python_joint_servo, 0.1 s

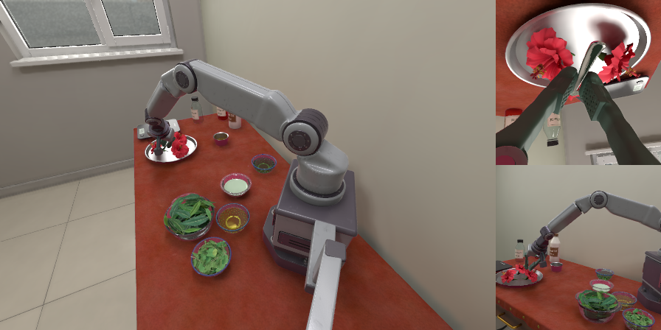R joints 8 71 62 -51 30 -67, 607 -174 860, 36 -44 -82, 93 26 27, 5. Camera 30 380 1318, 28 -73 -62, -94 -35 0
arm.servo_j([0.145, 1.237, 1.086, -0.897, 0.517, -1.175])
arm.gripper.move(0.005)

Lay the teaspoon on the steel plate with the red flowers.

arm.servo_j([0.147, 1.247, 1.075, -0.903, 0.498, -1.199])
arm.gripper.move(0.002)
